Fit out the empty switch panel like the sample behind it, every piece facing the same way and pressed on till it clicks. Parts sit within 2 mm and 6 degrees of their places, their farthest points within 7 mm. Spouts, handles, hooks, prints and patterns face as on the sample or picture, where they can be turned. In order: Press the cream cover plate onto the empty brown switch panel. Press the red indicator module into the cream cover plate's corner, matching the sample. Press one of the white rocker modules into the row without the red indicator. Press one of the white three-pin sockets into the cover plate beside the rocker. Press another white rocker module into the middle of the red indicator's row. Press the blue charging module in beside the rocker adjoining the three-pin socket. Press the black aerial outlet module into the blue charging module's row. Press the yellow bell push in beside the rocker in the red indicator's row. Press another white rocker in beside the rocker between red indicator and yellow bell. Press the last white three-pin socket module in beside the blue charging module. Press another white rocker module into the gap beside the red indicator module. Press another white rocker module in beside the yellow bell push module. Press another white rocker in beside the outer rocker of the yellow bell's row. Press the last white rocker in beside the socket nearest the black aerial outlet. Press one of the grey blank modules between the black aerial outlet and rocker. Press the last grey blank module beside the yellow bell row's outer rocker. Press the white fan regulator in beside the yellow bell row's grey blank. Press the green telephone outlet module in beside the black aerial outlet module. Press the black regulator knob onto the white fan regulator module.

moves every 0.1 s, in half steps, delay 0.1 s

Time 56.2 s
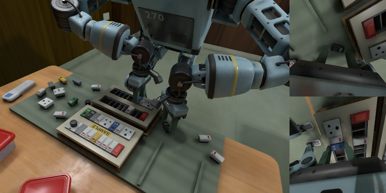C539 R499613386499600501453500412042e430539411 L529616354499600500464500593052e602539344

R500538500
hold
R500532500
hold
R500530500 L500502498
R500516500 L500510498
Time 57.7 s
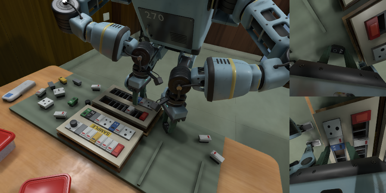C539 R499615386499600501453500412052e430540411 L529619354499600500465500594042e602541344

R485480505500504500500e481482502 L500496502
R471474511500508500500 L498488502
R448478518500516500500 L491472506500502500500
R423486528500526500500 L481458515500506500500
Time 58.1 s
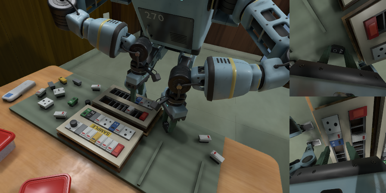C539 R496611387499600501451500413052e426537412 L529618354499600500465500594042e602540344

R399494537500538500500 L464446530500514498500
R386500541500550500500e408488586 L445438542500522498500
R381502544500562500500e411486599 L426448557500532500500
R381502546500572500500e420488609 L413464569500540500500
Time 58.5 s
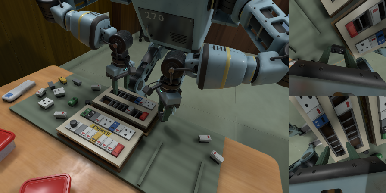C539 R479609393500600501433500426052e409535426 L523608358500600500472500596042e595538341

R379502546500580500500e428490616 L405480577500546500500
R379502544500584500500e440486621 L401492581500548500500
R379500544500584500500e452482621 L401498581500550500500
R379500546500582500500e465478617 L403500577500548502500
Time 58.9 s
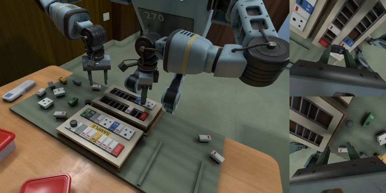C539 R450609405500600500402500481052e393532451 L501601376500600500507500600042e569539341

R379504546500574500500e476478612 L411506572500542502500
R381508544500566500500e486478603 L420510564500534502500
R386520543500554500500e493480586 L439514549502524500500
R393528538500544500500 L457516534502518500500
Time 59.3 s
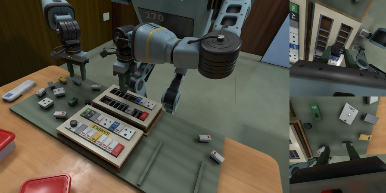C539 R427609413500600500405500532052e387527476 L484602390500600499536501593042e545540349

R414530532502530500500 L474514519500510502500
R436526524502520500500 L488508508500504502500
R463518513500510502500 L498504502
R483510505500504502500 L500502500
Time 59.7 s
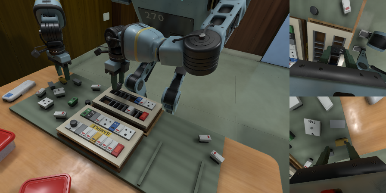C539 R405616422501600501420500560052e387525487 L475605397499600500546501589042e538541354

R494504501
R498502500500500500500
R500500500
hold
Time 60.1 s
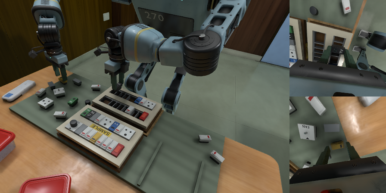C539 R402617423500600501421500561052e387526488 L475605397499600500546500589042e538542354

hold
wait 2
L500512500
L500524500
L500524500
